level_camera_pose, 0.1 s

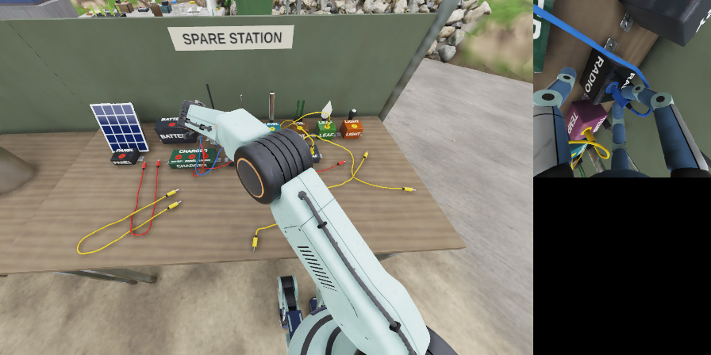R -224 490 624, -4 69 72, -4 -72 69, 54, tips 0 -78 147, 14 0 145, -13 0 144. Base. Head -3 54. Camera 581, 0 81 58, 100 0 0
R444623406496569572496428569054t500500500i500500500m500500500 B500500500 E500500

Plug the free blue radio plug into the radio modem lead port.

R444624406496569572496428569039i481499491m519499490 E500499
